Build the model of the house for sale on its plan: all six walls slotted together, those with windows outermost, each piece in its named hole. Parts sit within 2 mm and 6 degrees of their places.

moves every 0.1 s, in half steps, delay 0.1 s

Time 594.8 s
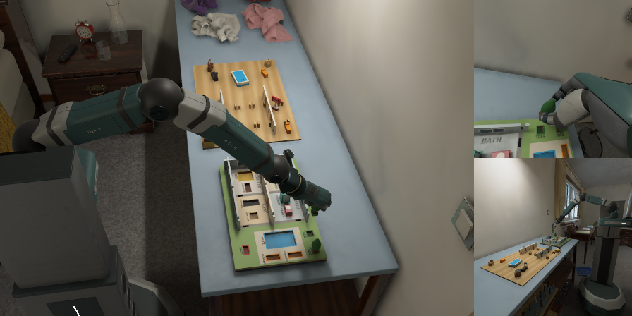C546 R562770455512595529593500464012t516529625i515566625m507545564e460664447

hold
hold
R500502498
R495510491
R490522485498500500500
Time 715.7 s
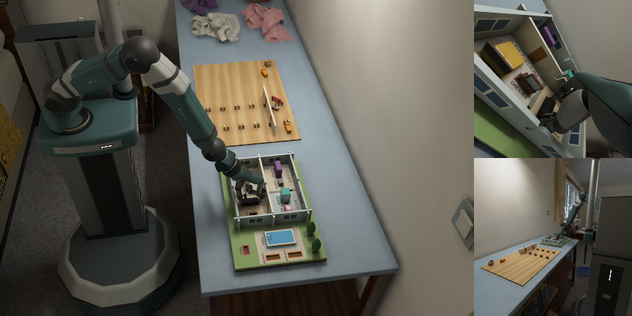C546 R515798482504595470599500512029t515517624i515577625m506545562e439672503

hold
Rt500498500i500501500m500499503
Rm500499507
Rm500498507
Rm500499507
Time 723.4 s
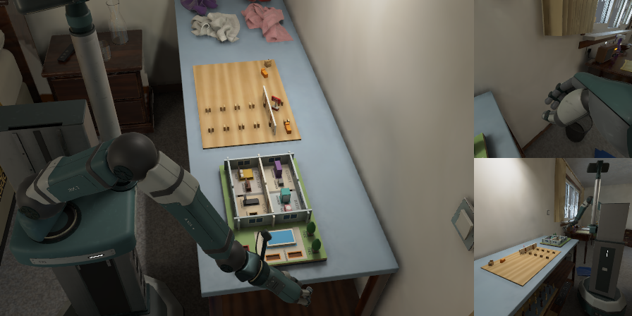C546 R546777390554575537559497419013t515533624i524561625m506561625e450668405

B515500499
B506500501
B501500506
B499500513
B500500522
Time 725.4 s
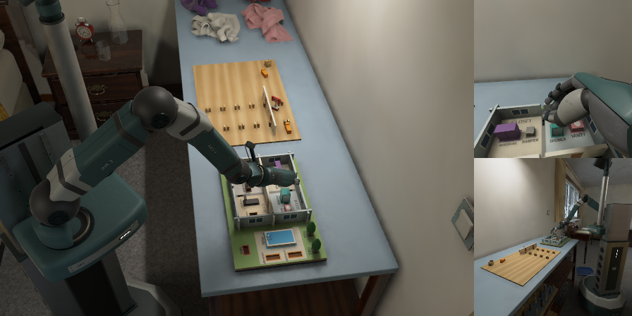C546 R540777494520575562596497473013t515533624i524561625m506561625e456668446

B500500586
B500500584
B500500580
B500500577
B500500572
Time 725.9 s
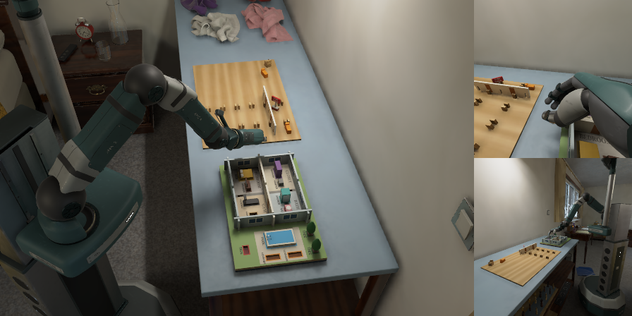C546 R513777538501575566600497503013t515533624i524561625m506561625e447668467

R500500500 B500500567
B500500560
B500500554
B500500546
R502498498 B500500538
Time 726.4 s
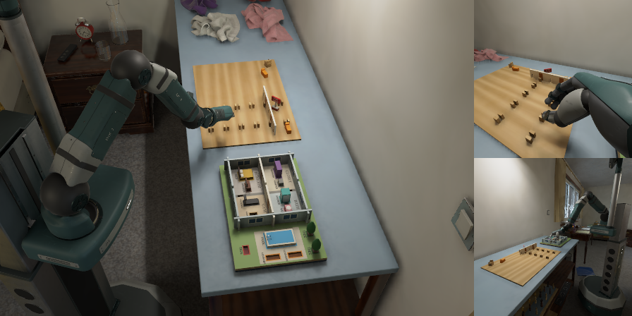C546 R485777565485575564597497526013t515533624i524561625m506561625e437668481

B500500531
B500500524
B500500515
R502500498
R502500498
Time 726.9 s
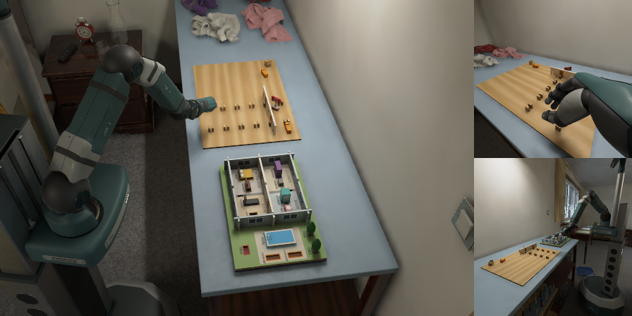C546 R470777575479576562593497535013t515533624i524561625m506561625e431668486

hold
hold
R531500505500504500500
R564500511500508500500
R590500514500512500500
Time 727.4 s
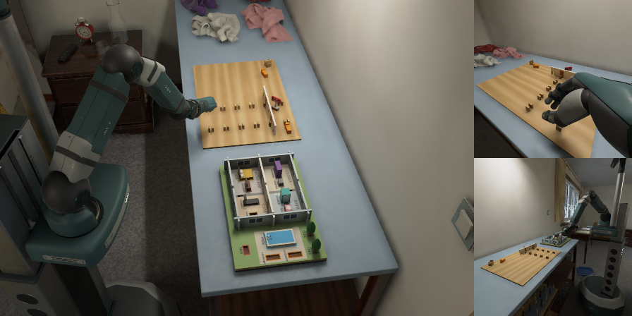C546 R472777575480576562594497535013t515533624i524561625m506561625e432669486

R598500515500512500500
R602498515500514500500
R604498514502512500500
R606500514502512500500
R604502516500512500500
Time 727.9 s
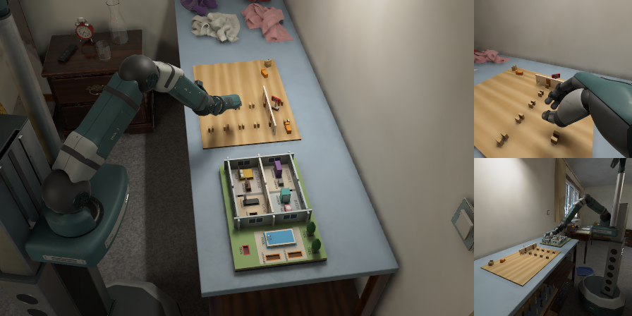C546 R497777580486575564597497524013t515533624i524561625m506561625e441677487

R604502516500510500500
R604504514502510498500
R604510512502510498500
R602518513502510500500
R586534510500508500500
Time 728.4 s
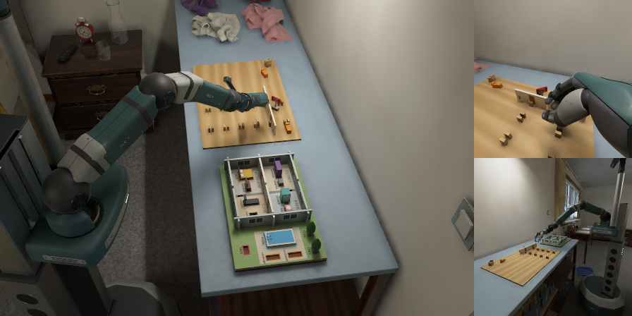C546 R523778584492575565599497515013t515533624i524561625m506561625e451692488

R563546509500506498500
R537534504
R516514498
hold
R500500498
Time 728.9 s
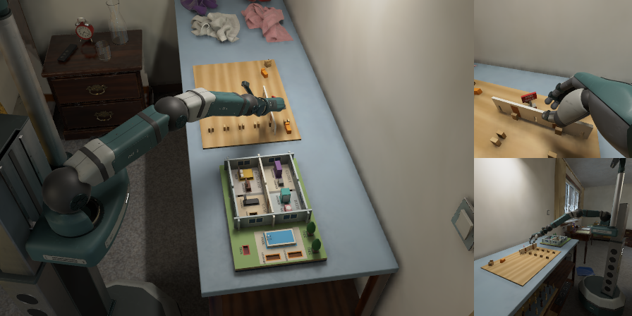C546 R537786586495575565599497511013t515533624i524561625m506561625e456711488

R500502500
R498514500
R498524498502500500500
R498528498
R500522500
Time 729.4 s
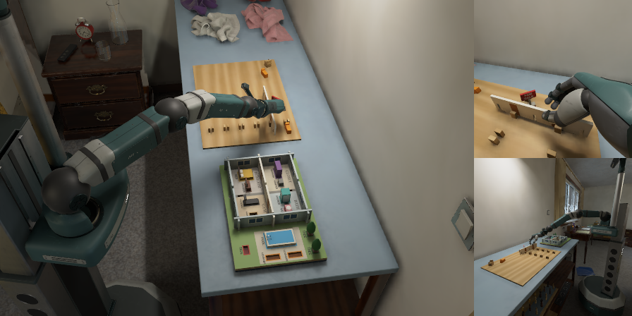C546 R537788586495575566599496511013t515533624i524561625m506561625e456713488

R500512500
hold
hold
Rt500506500i500495500m500495500
hold
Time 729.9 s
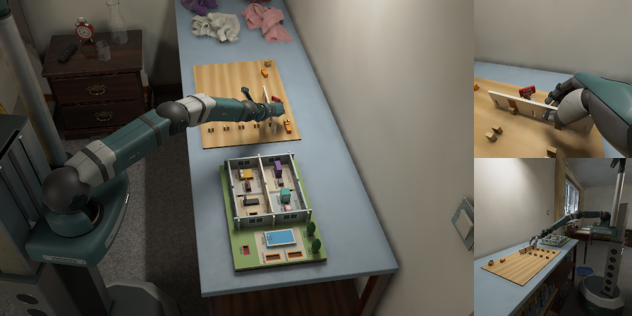C546 R537791586496575566599496511013t515533624i524561625m506561625e457715489

Rt500506500i500494500
Rt500505500i499494500m500495500
Rt500500499i499499500m500498500
Rt501510496i498495498m500496498
Rt502520492i498492496m499493496
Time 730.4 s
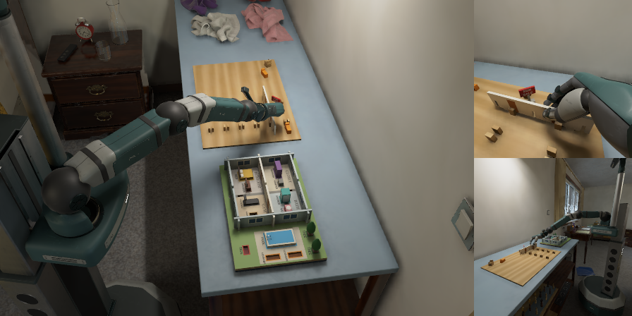C546 R537791586496575566599496511004t515537625i524555626m506556626e457715489

Rt504527488i498488495m499489494
R500496500i498488495
R500476500t503525489
R498452498
R488428497
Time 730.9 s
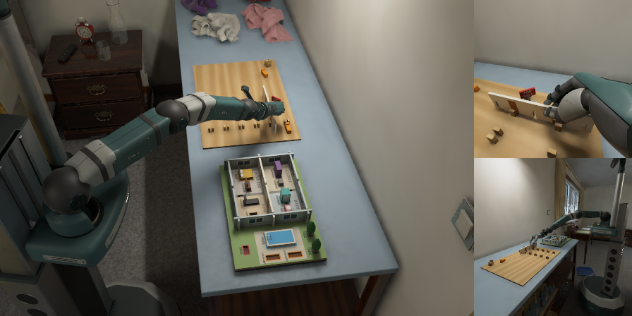C546 R537789586496575566599496511000t515540624i524555625m506555625e457714488

R471414495500498502500
R445422490500496502500
R422438487500494500500
R405458482500492500500
R396474484500490500500
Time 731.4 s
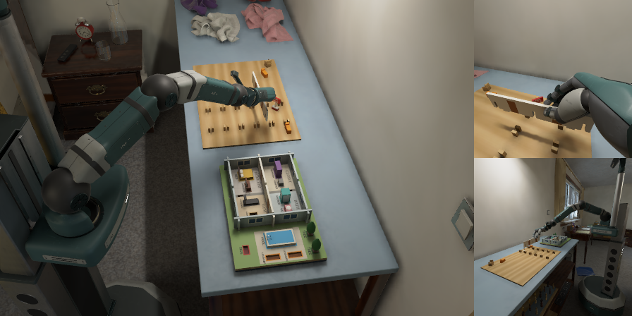C546 R524771584493574567599496514000t515540624i524555625m506555625e452691486

R392486484500490502500
R392494484500490502500
R392498484500490502500
R392500484500488502500
R392500484500488502500
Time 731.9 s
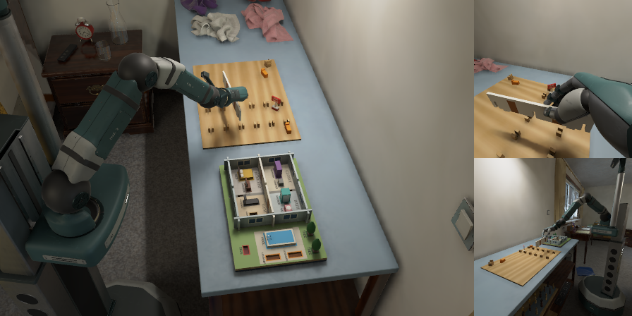C546 R498768579487574566597497522000t515540624i524555625m506555625e441673484

R392500484500488500500
R390502484500486500500
R400502485500488502500
R435500491500492502500
R472500499
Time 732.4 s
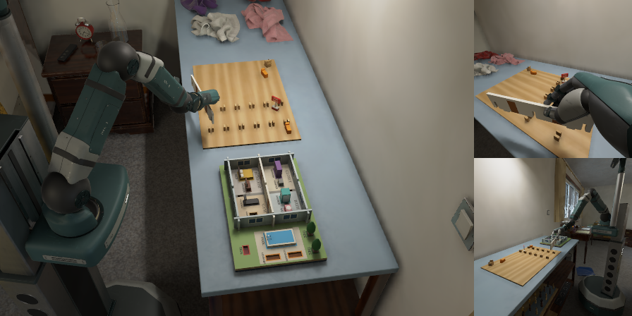C546 R472768574480573565595497532000t515540624i524555625m506555625e430663482

hold
hold
hold
hold
R502498500 B500500499
B500500494
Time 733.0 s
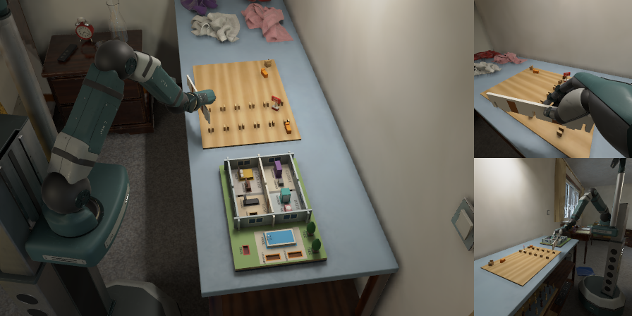C546 R470768575479573565594497533000t515540624i524555625m506555625e429662482

B500500485
B500500475
R502500498 B500500467
B500500460
B500500452
